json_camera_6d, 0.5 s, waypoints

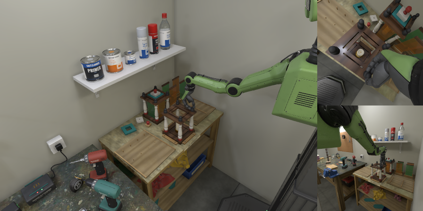R 234 12 1380, 49 86 18, -60 17 78, 20, tips 14 28 124, 23 61 125, 6 65 125, -10 43 56. Base. Camera 1067, -5 -81 -58
{"arm": {"position": [0.234, 0.012, 1.380], "rotation": [-0.639, 0.489, -0.594, -0.597, 0.172, 0.784], "gripper": 0.020, "thumb": [0.014, 0.028, 0.124], "index": [0.023, 0.061, 0.125], "middle": [0.006, 0.065, 0.125], "ring": [-0.010, 0.043, 0.056]}, "base": [0.000, 0.000, 0.000]}

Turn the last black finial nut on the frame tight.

{"arm": {"position": [0.242, 0.014, 1.380], "rotation": [-0.959, -0.113, 0.258, 0.263, -0.023, 0.965], "gripper": 0.006, "thumb": [0.016, 0.031, 0.123], "index": [0.023, 0.061, 0.125], "middle": [0.006, 0.061, 0.124], "ring": [-0.010, 0.041, 0.061]}, "base": [0.000, 0.000, 0.000]}
